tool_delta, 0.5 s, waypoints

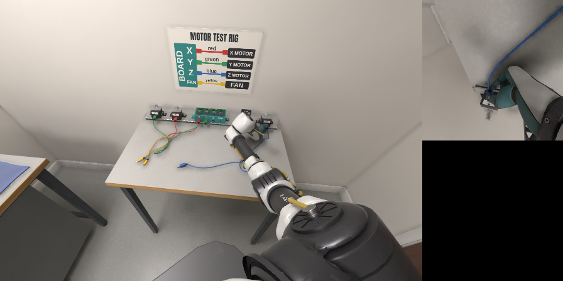R 293 591 663, 74 10 67, -6 99 -8, 0, tips 16 37 124, 16 58 125, 6 45 63, -10 43 56, -22 42 51. Base. Head -34 45. Camera 631, 1 72 69, 100 -2 0

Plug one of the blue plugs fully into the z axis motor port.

R495499505500500497500t502519493i503482493m500500500r500500500l500500500 B500500500
